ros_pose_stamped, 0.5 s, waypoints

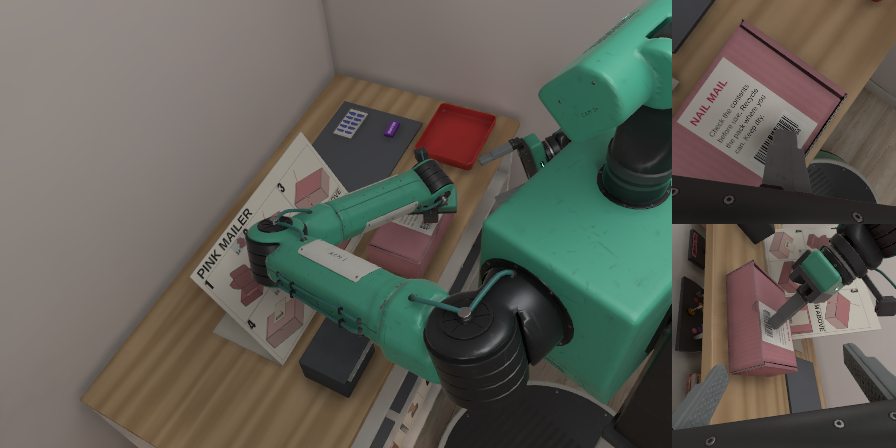R 425 -252 145, 47 84 -28, 35 12 93, 110. L 493 -119 90, 25 -25 -94, -72 -70 -1, 0. Base. Camera -123 524 1232, 52 -33 -79, -67 -73 -14
right_pose: {position: {x: 0.4255, y: -0.2519, z: 0.1451}, orientation: {x: 0.296, y: 0.744, z: 0.594, w: 0.079}}
right_gripper: {position: 0.1100}
left_pose: {position: {x: 0.4934, y: -0.1186, z: 0.0903}, orientation: {x: 0.906, y: -0.384, z: 0.165, w: 0.065}}
left_gripper: {position: 0.0000}
base: {forward: 0.0000, left: 0.0000, turn_left: 0.000}

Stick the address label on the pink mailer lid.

right_pose: {position: {x: 0.4261, y: -0.2517, z: 0.1449}, orientation: {x: 0.296, y: 0.744, z: 0.595, w: 0.076}}
left_pose: {position: {x: 0.4918, y: -0.1192, z: 0.0812}, orientation: {x: 0.906, y: -0.384, z: 0.165, w: 0.066}}
